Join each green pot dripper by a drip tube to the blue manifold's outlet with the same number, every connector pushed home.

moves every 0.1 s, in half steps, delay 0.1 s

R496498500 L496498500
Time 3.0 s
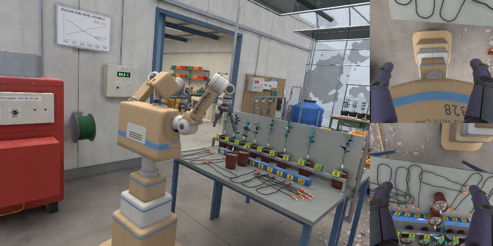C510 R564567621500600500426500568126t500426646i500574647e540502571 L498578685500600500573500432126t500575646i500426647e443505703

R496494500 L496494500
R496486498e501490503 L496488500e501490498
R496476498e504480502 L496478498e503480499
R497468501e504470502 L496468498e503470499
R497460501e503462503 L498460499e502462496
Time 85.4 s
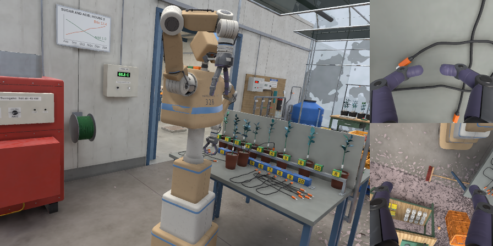C510 R533508494500600500551500586126t500426646i500574647e480443507 L560643713488598483418500557025t500521630i500480630e588522730

L538510497478436510500
L537508497475436506500
L538504493475436502500
L540500494476436500500
L541494496477438498500
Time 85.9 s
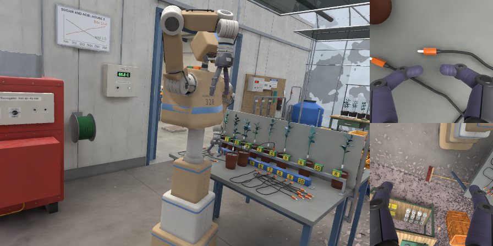C510 R533508494500600500551500586126t500426646i500574647e480443507 L572645711500591458400500500025t500521630i500480630e584526731

L541488496476436494500
L541482496478436490500
L539476500479434488500
L536472503482434487500
L533466504483436484500e447510500
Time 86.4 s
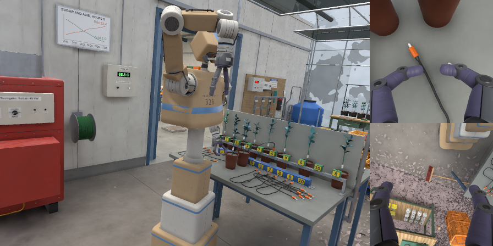C510 R533508494500600500551500586126t500426646i500574647e480443507 L584641711534579449417499444025t500521630i500480630e571531732

L526468505487446485500
L518472504492458488500
L510482502497474492500
hold
hold
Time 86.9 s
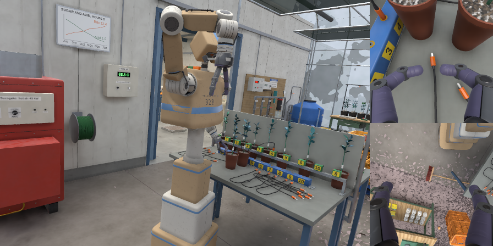C510 R533508494500600500551500586126t500426646i500574647e480443507 L590635712558571461444500417025t500521630i500480630e561532733

hold
hold
L499498497
hold
L499498497
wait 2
L511522490493508490500
L522546479487514481500
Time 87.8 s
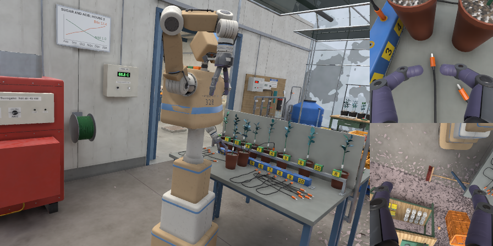C510 R533508494500600500551500586126t500426646i500574647e480443507 L591635712559570459443500418025t500521630i500480630e560532733

L523554478487514481500
L520556480489512486500
L512548488492508494500e480580427
L504536495e495546452
L501526498
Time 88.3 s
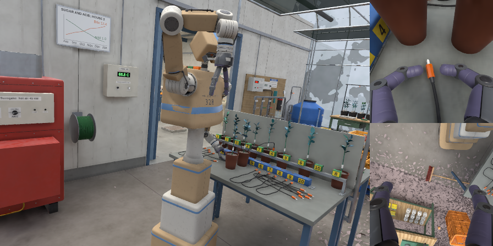C510 R533508494500600500551500586126t500426646i500574647e480443507 L596649706562557446435499424025t500521630i500480630e551556715

L500520500
hold
hold
hold
Lt500496500i500505500
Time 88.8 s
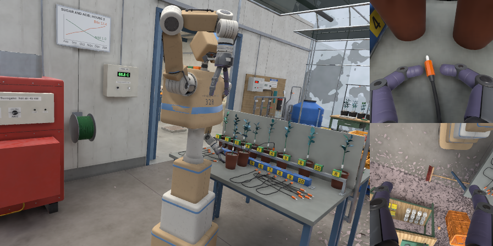C510 R533508494500600500551500586126t500426646i500574647e480443507 L596653706562557446435499424024t500521630i500480630e551561710

hold
Lt500496500
Lt500497500i500505500
Lt500497500
Li500504500
